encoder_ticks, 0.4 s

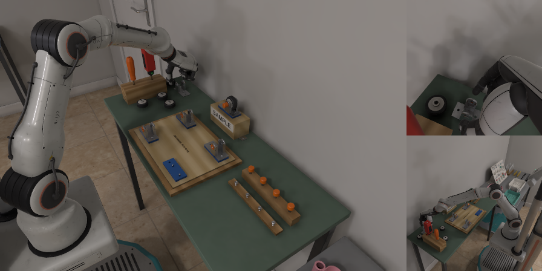R joints -34 30 84 -22 31 44, 690 447 61, -1 33 -94, 100 0 -1, 39, tips 21 25 177, 21 108 178, 9 62 105, -14 57 94, -30 55 84. Torso joints 356. Base. Camera 185 -621 665, 39 68 -62, 85 -52 -3
1658,2390,3001,1794,2399,2545,39,21,25,177,21,108,178,9,62,105,-14,57,94,-30,55,84,356,0,0,2048

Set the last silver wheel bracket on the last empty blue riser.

1657,2402,3017,1783,2363,2577,39,21,25,177,21,108,178,9,62,105,-14,57,94,-30,55,84,356,0,0,2048
